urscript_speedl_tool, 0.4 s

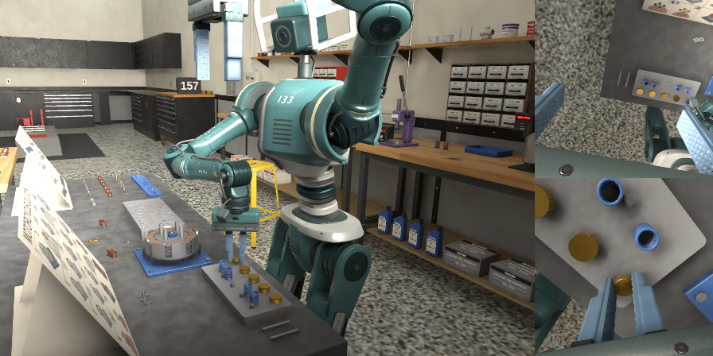R -72 431 963, 0 100 -1, -100 0 4, 17. L -74 -6 625, 0 100 0, -46 0 89, 110. Base. Camera 1355, 0 23 97, 100 -1 0

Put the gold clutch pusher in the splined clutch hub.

speedl(in_tool([-0.034, 0.115, -0.096, 0.00, -0.01, 0.65]), a=5) # right
rq_move(254) # right
speedl(in_tool([0.000, 0.000, 0.000, 0.00, 0.00, 0.00]), a=5) # left
rq_move(0) # left
set_base([0.000, 0.000, 0.000])
